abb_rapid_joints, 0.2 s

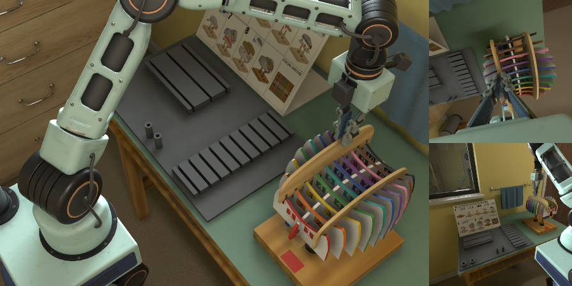R joints -17 41 -62 81 36 80 135, 533 -194 337, -1 -1 -100, -1 -100 1, 5. Torso joints 378. Base. Camera -65 -584 1195, 36 49 -80, 80 -60 -1
MoveAbsJ [-17.0,41.0,-62.3,80.8,35.7,79.7,134.7], vmax, fine, tool0;
g_MoveTo 5.3;
Set_torso [377.8];
Set_base [0.0,0.0,0.0];

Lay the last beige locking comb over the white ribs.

MoveAbsJ [-17.1,41.9,-61.9,82.7,36.6,77.5,134.0], vmax, fine, tool0;
g_MoveTo 0.0;
